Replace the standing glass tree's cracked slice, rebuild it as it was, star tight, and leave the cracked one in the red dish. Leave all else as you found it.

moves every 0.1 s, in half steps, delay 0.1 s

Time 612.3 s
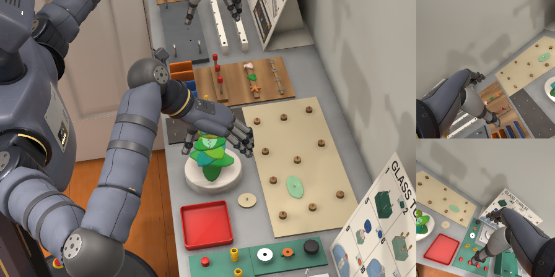C545 R489727471500600500600500506096t515488623i521606624m504606625r487607622l472604602e441710398 L488724578500600500400500494096t515512623i521394624m504394625r487393622l472396602e426710640

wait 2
Ri501500500r500489501l500498501
Ri502500500m501500500r500458494l502476507
Rm502500500r502436467l506446496
Rm502500500r503448447l507438468
Ri501500500r502477454l504461454
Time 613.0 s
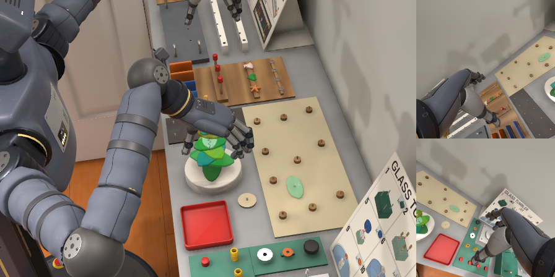C545 R489727471500600500600500506096t515488623i523605624m505606625r488564615l474579609e441710398 L488724578500600500400500494096t515512623i521394624m504394625r487393622l472396602e426710640

Rr501496475l502488462
Rr500500493
Rr500500498
Rr500500498l500500498 Lm500502500
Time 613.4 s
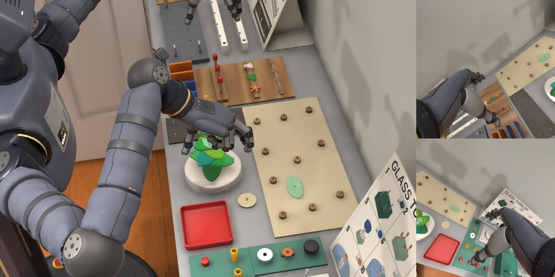C545 R489727471500600500600500506096t515488623i524605624m506606625r490540568l479539562e441710398 L488724578500600500400500494096t515512623i521394624m504394625r487393622l472396602e426710640

Li498500500m500519499r500511501l500502501
Li496500500m500544485r500542494l502524507
Li495500500m501556462r502564467l506554496
Lm502543456r503552448l507562468
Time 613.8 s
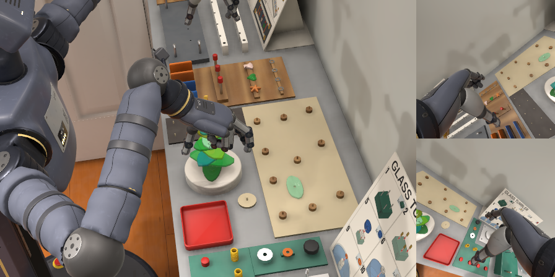C545 R489727471500600500600500506096t515488623i524605624m506606625r490540566l478539560e441710398 L488724578500600500400500494087t515512623i518395624m504426618r487421621l473409608e426710640

Li498500500m502519468r502525453l504539454
Lr501504475l501512464
Lm501501494l500500483
Rt500501500i500499500m500499500 Lt500499500i500501500m500500495r500500497l501500495
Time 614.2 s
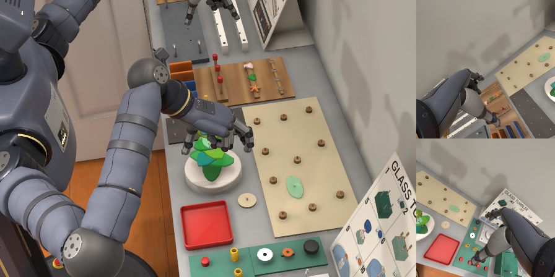C545 R489727471500600500600500506096t515488623i524605624m506606625r490540566l478539560e441710398 L488724578500600500400500494072t515512623i516395624m506456579r490460568l478461564e426710640

R499498506t500509501i500488501m500491500 L504506501498504500500t500491501i500509501l501500497
R498496514t500512501i500485501m500488500 L510514501496508499500t500488501i500511501
R496492528500502500500t500514501i500487500m500488500 L519526495494518501500t500486500i499515496
R495490540t500511500i500489500m500488500 L525542483488528500500t500488494i500514490
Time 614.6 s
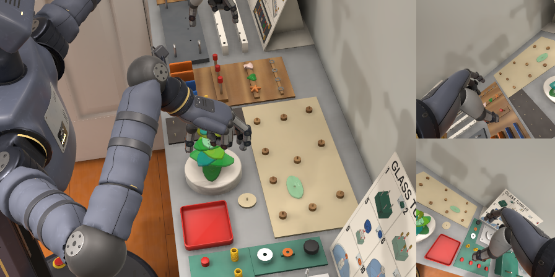C545 R488726473500600500600500506082t515497624i524592625m506597625r490540566l478539560e442709399 L490726578500600498400500498057t515503624i516405625m506456574r490460566l479461560e426712641

R495490552500502500500t500511500i500488500m500488500 L528556472486534500500t500487487i501515483
R494490562500504500500t500513500i500487500m500488500 L528564459484538502500t500488484i501511487
R492490570t500513500i500488500m500488500 L527568451483540504500t501490487i501510492
R490492575500502500500t500511500i500488500m500488500 L526570445485540504500t501487493i501510498
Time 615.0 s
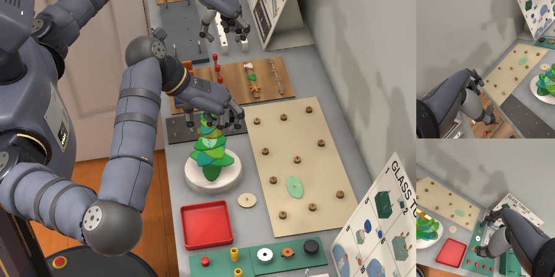C545 R487724485500600500600500504053t515512624i524578625m506582625r490540566l478539560e449705408 L495739570496599488403499525031t516486611i516423609m506456574r490460566l479461560e427720642

R489494579500504500500t500510500i500488500m500488500e531464567 L522572440485540504500i501512500
R491496580t500509500i500490500m500488500e517450567 L520574440485538506500t501489499i501512500
R491500580500502500500t500510500i500495500m500493500e513454564 L516572440485538508500t501493500i501507500e536538473
R490502575500502500500t500505500i500497500m500495500e517468567 L515572437485540508500t501495500i501505500e539540467
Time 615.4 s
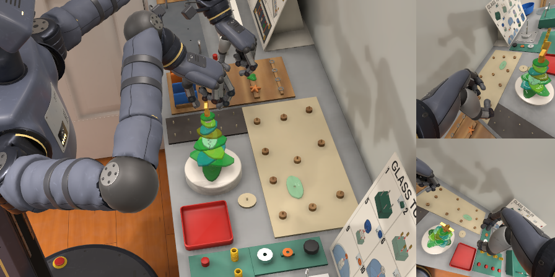C545 R485723503500600500600500502027t515524624i524565625m506568626r490540566l478539560e455696422 L500755557487597480415499553012t517473606i518437608m506457574r490460566l479461560e433729638

R490508569502502500500t500504500m500496500e517480565 L513572437487538508500t500495500i500503500
R493512566502502500500t500502499i500498499m500498499 L511574437488538511500i500501500
R493514552t501511497i499494498m500494498r500501498l501500498 L504574438490536511500t500498498i501508497m500500499r500499499l500500498
R495518534500502498500t500503499i500498499m500498499r500501500l501500499 L498574441491530509500t500499500i500501500m500500501r500499500l500500499
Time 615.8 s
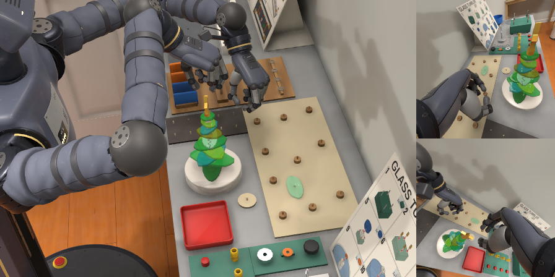C545 R483725518499600500600501500018t515530624i524562625m506563625r490540566l478539560e459691437 L502771543472593477435500576004t517467606i518440608m506457574r490460566l479461560e443739629

R497522520t500508498i500497499m500496499r500500498l501500498 L491566448493522507500t500499499i500502499m500500501
R497524510t501511497i499495499m500495498r500500497l500500497 L485556460497514504500t501491497i501506497m500500498r500500498l500500499
R497524504t500498501i500502501m500501501r500500501l500500501 L484544472500508502500t500498501i500499501m500499500r500501500l500500501
R498522500t499493503i501505502m500504502r500500502 L482534481t501497499i501502499m500500499r500500499l501500500
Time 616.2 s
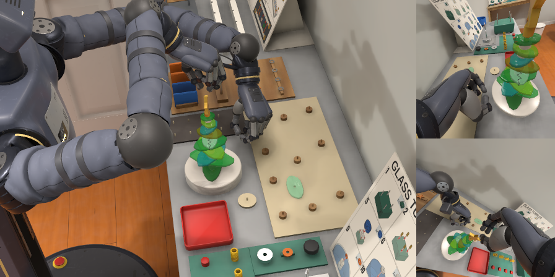C545 R483729522500600500600500499005t516538622i523558624m506559624r490540564l479539558e461692442 L500784534465591478446500584000t517465605i519444607m506457574r490459566l478461559e448748620

R500518500t499490503i501506502r500500502l500500502 L482526487t500503502i499495502m500500501r500500501l501500501e495508503
R500518500r500500501l500500501 L485520492m500500501e495504505
R500514500 L489516492r500500501e495506503
R500508500 L491512495e496508501
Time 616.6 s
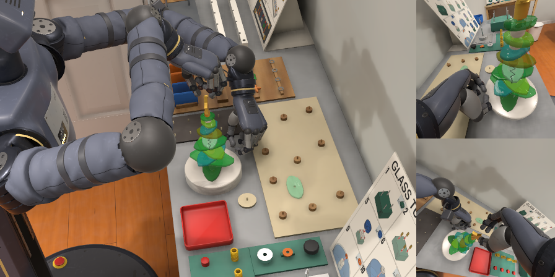C545 R482734522500600500600500499016t515531624i524563626m506563625r490540566l479539559e462694442 L496790530464591478447500585000t518464606i518442607m506456574r490460566l479461559e448751620

L492508497e498502502
L496504497
R500500500
L500500500
hold
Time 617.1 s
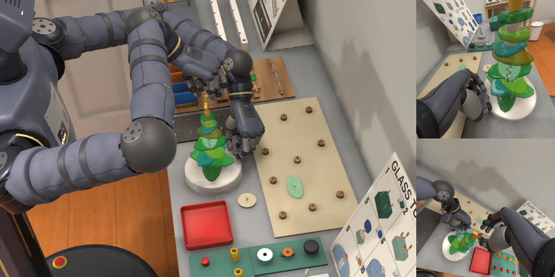C545 R483735522500600500600500499016t515531624i524563626m506563625r490540566l479539560e462695442 L495792529464591478447500585001t518465606i518441608m506456575r490460566l479461560e448751620

hold
R498500500
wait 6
L500508500
L500520500498502500500
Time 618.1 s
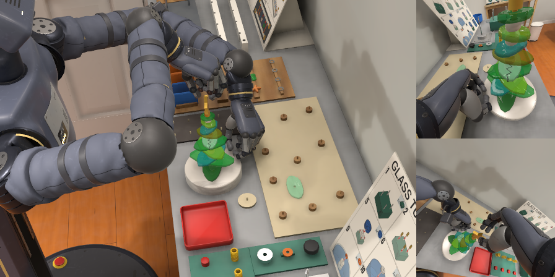C545 R482735522500600500600500499016t515531624i524563626m506563625r490540566l479539560e462695442 L495792530464591478447500585001t518465606i518441608m506456575r490460566l479461560e447752620

L502524500
L502520498500500500500
L500516500
L498516500t499500501
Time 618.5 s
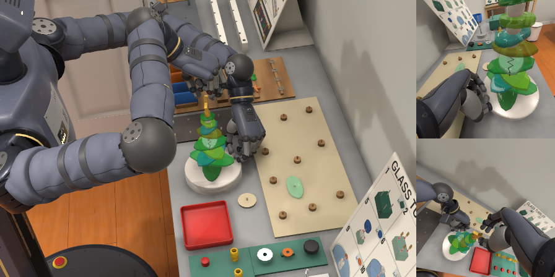C545 R482735522500600500600500499016t515531624i524563626m506563625r490540566l479539560e462695442 L495795529464591477448501585001t518465606i519442607m506456575r490460566l479461560e447754619

R504502499 Li500499501
hold
L498516500t498500502i499499502
Lt498500501
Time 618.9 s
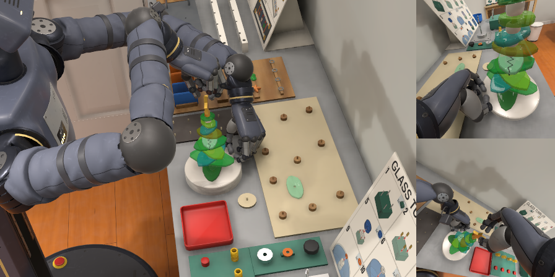C545 R482735522501600500600499499016t515531624i524563626m506563625r490540566l479539560e462695441 L495795530465591477448501585001t518465605i519442607m506456575r490460566l479461560e447754619

Lt499498500i500501500m500500499r500500499l500500499
Lt500495499i501504499m500500497r500500497l500500497
hold
R502512500t500505500i500494500m500495500 Li500503499m500500497r500500497
R504530499500500502500 L498516498m500500497r500500497l501499497
R504534499t500505500i500494500m500495500 L498516500t499499501i500500501m500500497
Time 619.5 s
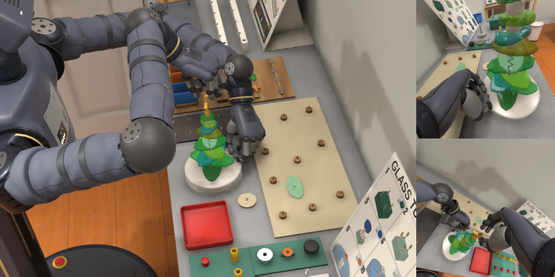C545 R482735522501600500600499499016t515531624i524563626m506563625r490540566l479539560e462695441 L495796530465591477448501585000t519463605i519444606m506456572r490460563l479461557e447754619

R504522499t500504500i500494500m500494500 Lt499500501i500499501m500500497r500500497
R502510500t500504500i500498500m500495500 L498518500m500500497r500499498l500499499
Rt500501500i499497499m500499499 L498516500t498501502i499498502m500500499r500499500
R500504500500494500500t501514495i498491496m500494496r500500499l500500499 Lt498502502m500500501r500499501l500500501
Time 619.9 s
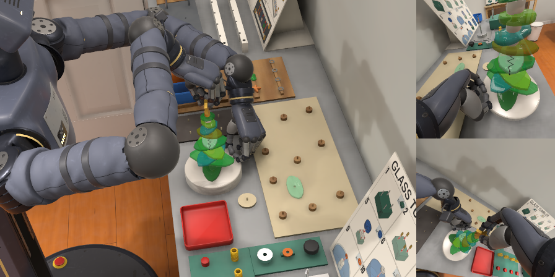C545 R483740522500600500600500499005t515536625i524557627m506556626r490540566l479539560e464697441 L495796529465591477448501585000t519462604i519445605m506456568r490460560l479460554e447754619

R502504500500482500500t503527487i497484493m499487492r500500497l501500497 Lm500500503r500500502l500501502
R502502498500468500500t505535481i496480491m499483490 Li499497502r500500502l500501502
R502502498500454500500r500500497 Lm500500503r500500502l500501502
R504500499500440502500i495478490m500485492r500500497l501500497e494528453 Lr500500502
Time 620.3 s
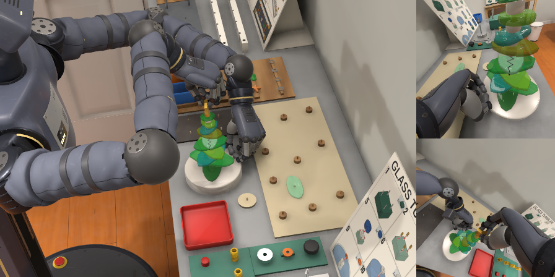C545 R483741522500600500600500509002t516538624i525556626m506555625r490540564l479539558e463699438 L495796529465591477448501585000t519462604i519445605m507456569r490459561l479460555e447754619

R506500497500428502500t503534482 Ll500500502
R506502497500418500500i497476489m502489494r500500497 Lm500500501
R506502499502412500500t500534481i498474488m503492495r500500497l500500498 L498518500r500500501
R504502503502414502500t496534481m501496498l500500498 Lm500500501
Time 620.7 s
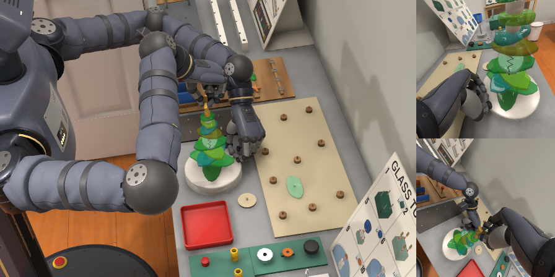C545 R483741522500600499580500560000t521539624i521559627m504547622r490540561l479539555e462708427 L495796529465591477448501585000t519462604i519445605m507456571r490459563l478460558e447754619

R497502506500424502500t492535481i495476489m499498499r500501497l500500498e505536493 Li499497503
R493502505500438500500t491535481i494474488l500501498
R494502503502450502500i494476489m500494497 L498516502
R498502502502468502500i494478489m499488494r499501499
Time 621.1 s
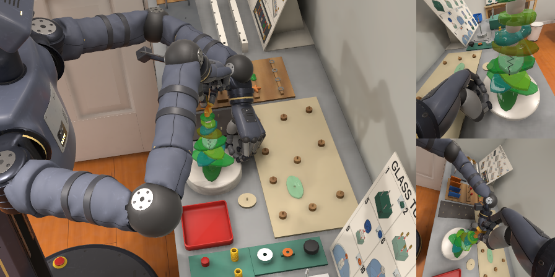C545 R483741522501600499540500592001t520538624i525557626m506552623r491540558l479539553e463716424 L495796529465591477448501585000t519462604i519445605m507456572r490459564l478460558e447754619

R500502502500486502500t501533482i495480491m498484492l500501499
hold
Rt504534482i494484492r500502499
hold
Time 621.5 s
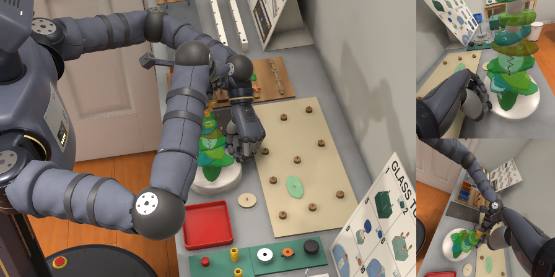C545 R482741522500600500521500598001t513538624i525553625m508556625r490541556l478541551e464719425 L495796529465591477448501585000t519462604i519445605m507456572r490459564l478460558e447754619

R504502499t502518493i499491497m498491496r500501500
R506504497t501500500i502498500m500499500r500499500
R506506497494496501500t501498500i503501500m500501500 L500518502
R508506499486486502500t500497500i501502500m501502500r500499500
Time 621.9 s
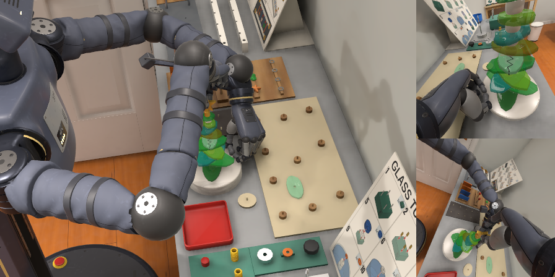C545 R482741522500600500521500598003t512538624i524554626m508557626r490542556l478541551e464719425 L495796529465591477448501585000t519462604i519445605m507456572r490459564l478460558e447754619

R512508502473480504500t500496500i501503499m500503499
R517510506459482504500t501493500i500509499m500507499r500499502l500499501
R518512513453488506500t502486501i501517499m499515499r500499504l500499503e517452585
R518512517453494504500i499517499m498513500l501498506 L498518502
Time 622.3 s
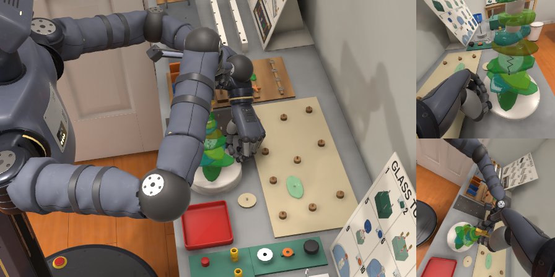C545 R484742522498598481509520598012t512533624i525559625m509561625r490541556l478541551e467715435 L495796529465591477448501585000t519462604i519445605m507456572r490459564l478460558e447754619

R517510521459500502500i499509500m498507500r500499506
R519510525471508502500t501497500i499501500
R514508532484514502500r500500504l500500502
R507506537494518499500m500499500r500500502l500500502
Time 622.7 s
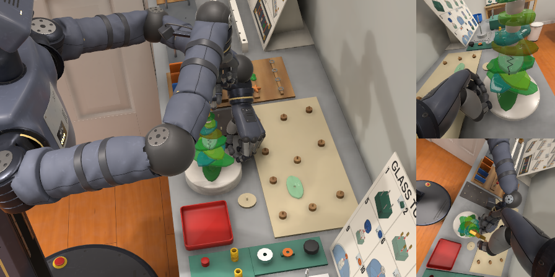C545 R487744525495588453508548588037t514522625i524574625m507573625r490540563l479539557e469707453 L495796529465591477448501585000t519462604i519445605m507456572r490459564l478460558e447754619

R495504538498520500500r500500502
R482502530500520500500r500500502l500500502
R472502516502520500500t503505499
R468502498502520498500
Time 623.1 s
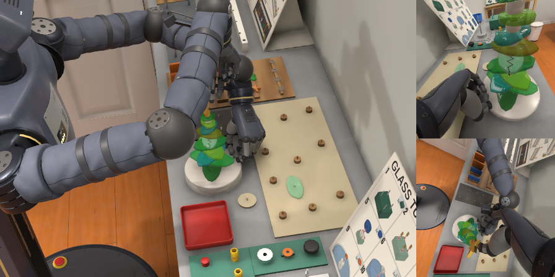C545 R487744531489586450518551584040t512518625i524573625m507572625r490540565l479539559e469706460 L495796529465591477448501585000t519462604i519445605m507456572r490459564l478460558e447754619

R472500480500522500500t507503500
R482500467500522500500e494490459
R498500459502522500500t504497501e494492455
R514502458502520500500t502495501e496498457
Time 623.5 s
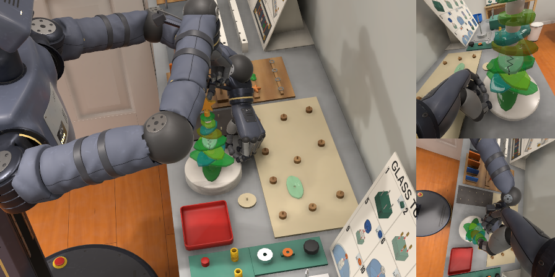C545 R480744529481586453533551580031t516527623i524573625m507572625r490540566l478539560e468704455 L495796529465591477448501585000t519462604i519445605m507456572r490459564l478460558e447754619

R529502464500520500500t500495501
R540502475500520502500t497495501
R546500490500520502500t496495500
R548502505500522500500t495496500
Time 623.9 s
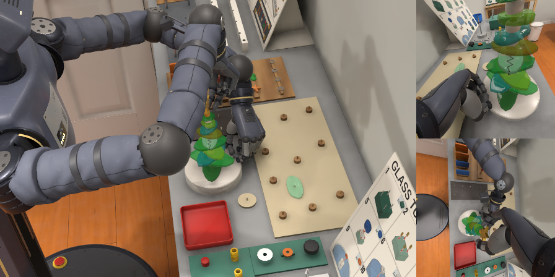C545 R484744522474587457545550574035t520522624i524573625m507572625r490540566l478539560e468704448 L495796529465591477448501585000t519462604i519445605m507456572r490459564l478460558e447754619

R539502522500520500500t495499500
R526502532500520500500t495502500
R509502536500520500500
R495502534500520500500t499506499
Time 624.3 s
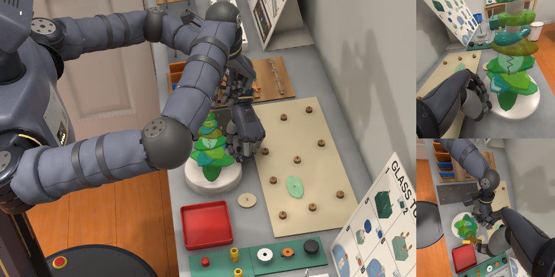C545 R491744525467586462556550565042t514515625i524573625m507572625r490540566l478539560e468704453 L495796529465591477448501585000t519462604i519445605m507456572r490459564l478460558e447754619

R482502526500520500500t502507499
R470500514500520500500t504508499
R464500497500520500500t507505500e493484481
R466500481500520500500t508501501
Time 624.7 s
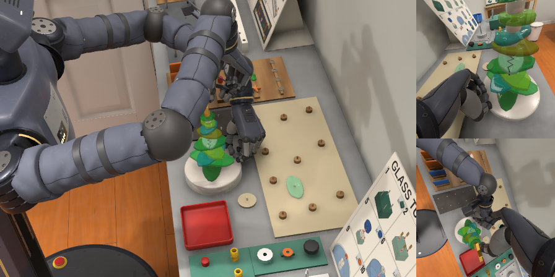C545 R488744531462586467566550556034t508524623i524573625m507572625r490540566l478539560e468703456 L495796529465591477448501585000t519462604i519445605m507456572r490459564l478460558e447754619

R478500467500522500500t506498501
R492502456500522500500t504494501
R508502455500520500500t501493501
R524502459500520500500t498493501
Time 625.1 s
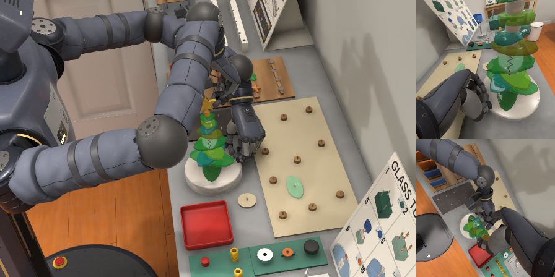C545 R482744526458587473573550546030t518527623i524573625m507572625r490540566l478539560e467701448 L495796529465591477448501585000t519462604i519445605m507456572r490459564l478460558e447754619

R536500471500520502500t496494501
R545500484500520502500t495497500
R542502502500520500500t495500500
R536502517500520500500t495502500
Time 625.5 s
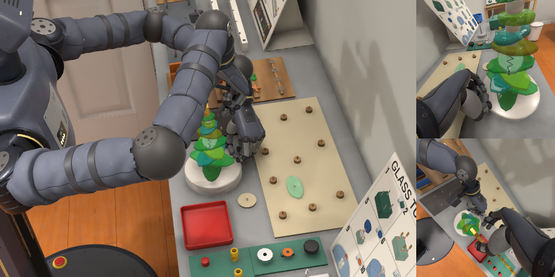C545 R487744519454586480579550534039t519518625i524573625m507572625r490540566l478539560e466702444 L495796529465591477448501585000t519462604i519445605m507456572r490459564l478460558e447754619

R526502528500520500500t497504500
R511502534500520500500t499506499
R496502532500520500500t502507499e499488524
R480502526500520500500t504507499e494484511
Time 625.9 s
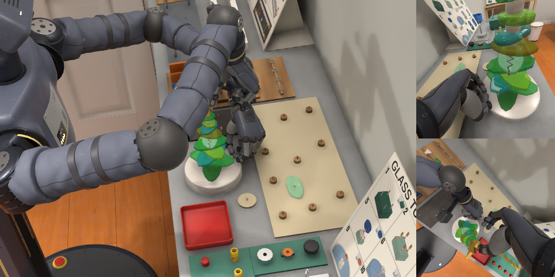C545 R493744524451586489584550520041t510517625i524573625m507572625r490540566l478539560e467702450 L495796529465591477448501585000t519462604i519445605m507456572r490459564l478460558e447754619

R468500516500520500500t506505500
R460502501500522500500t508501501
R464500483500522500500t506497501
R470502466500520500500t504493502
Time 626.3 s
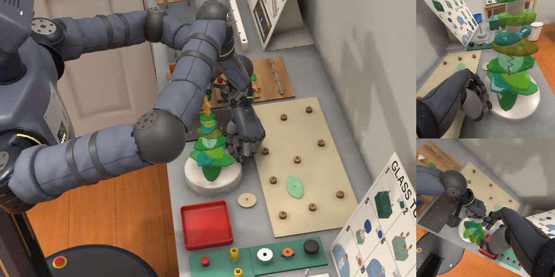C545 R487744527450587497586550506029t514529623i524573625m507572625r490540566l478539560e466699450 L495796529465591477448501585000t519462604i519445605m507456572r490459564l478460558e447754619

R482502467500514502500t500493501
R494500483500508502500t497493501
Rt496495500
Rt495496500
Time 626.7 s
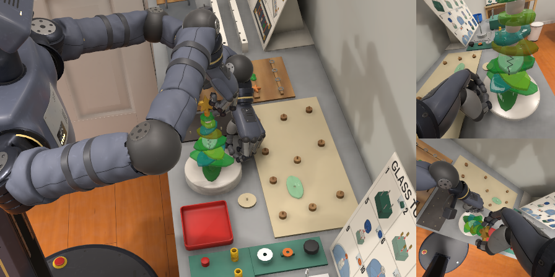C545 R483744522450586503586550496035t520522625i524573625m507572625r490540566l478539560e464698444 L495796529465591477448501585000t519462604i519445605m507456572r490459564l478460558e447754619

Rt495498500
hold
R505502497t496500500
R509502481500508500500
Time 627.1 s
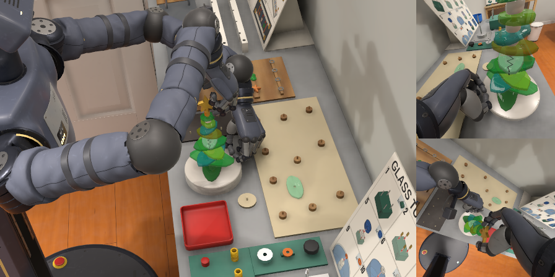C545 R483744522450586502586550496038t516519625i524573625m507572625r490540566l478539560e464698444 L495796529465591477448501585000t519462604i519445605m507456572r490459564l478460558e447754619

R513502463500516500500t497501500
R526500461500520500500t497501500
R536500473500520500500t497502499
R540502491500520500500t498503499
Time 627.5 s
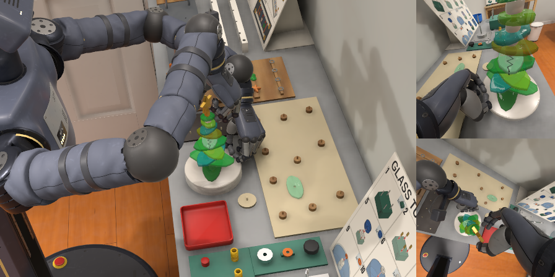C545 R485744516451587507586550487039t514518625i524573625m507572625r490540566l478539560e463698439 L495796529465591477448501585000t519462604i519445605m507456572r490459564l478460558e447754619

R538502505500520500500t499504499
R530502520500520500500t501505500e504492527
R520502529500522500500t502505500
R504502533500522500500t504505500
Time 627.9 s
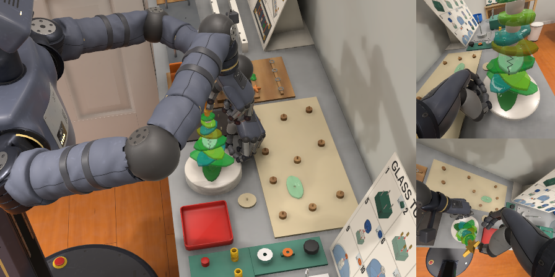C545 R492744516452587514583550476039t511518624i524573625m507572625r490540566l478539560e464698442 L495796529465591477448501585000t519462604i519445605m507456572r490459564l478460558e447754619

R487502533500520500500t505504500
R470502524500520500500t507501500
R462502513500520502500t506498501
R458502494500520502500t504495501
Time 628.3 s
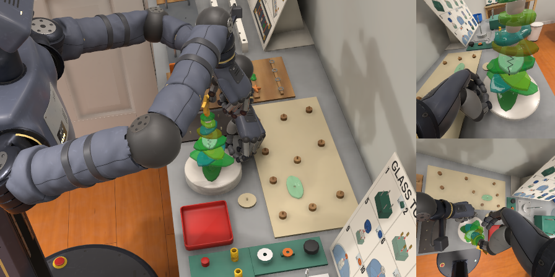C545 R491744523455587522578550463031t513526624i524573625m507572625r490540566l478539560e464696446 L495796529465591477448501585000t519462604i519445605m507456572r490459564l478460558e447754619

R463500479500520500500t501493501
R475500464500520500500t498493501
R487500460500520502500t496493501e483490461
R501502466500514502500t495496500
